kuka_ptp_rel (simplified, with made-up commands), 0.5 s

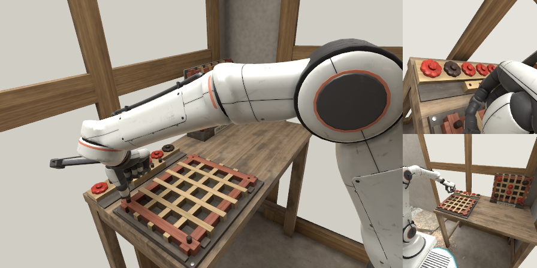R joints -10 20 92 -61 63 67, 719 -2 74, 5 -4 -100, 63 -77 6, 0, tips 23 58 154, 27 72 155, 10 64 89, -15 61 80, -31 60 72. Torso joints 342. Base. Camera 213 332 524, 50 -75 -44, -84 -53 -6

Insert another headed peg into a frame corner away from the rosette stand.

PTP_REL {A1 6.92, A2 3.10, A3 -4.28, A4 2.99, A5 -4.31, A6 -5.60}
GRIP(9.9)
SET_thumb({thumb_x -3.2, thumb_y -34.4, thumb_z 10.5})
SET_index({index_x -4.5, index_y 36.2, index_z 12.1})
SET_middle({middle_x -0.4, middle_y -3.7, middle_z 12.2})
SET_ring({ring_x 0.6, ring_y -3.4, ring_z 13.0})
SET_little({little_x 0.2, little_y -3.3, little_z 9.5})
